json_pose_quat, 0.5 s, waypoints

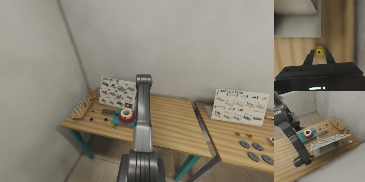R 775 25 851, 2 24 -97, 99 -10 0, 38. Base. Camera -79 9 1562, 82 8 -57, 10 -100 0
{"arm": {"position": [0.775, 0.025, 0.851], "rotation": [0.084, -0.737, -0.665, -0.090], "gripper": 0.038}, "base": [0.000, 0.000, 0.000]}

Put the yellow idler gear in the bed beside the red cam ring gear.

{"arm": {"position": [0.774, 0.024, 0.848], "rotation": [0.084, -0.737, -0.665, -0.091], "gripper": 0.000}}
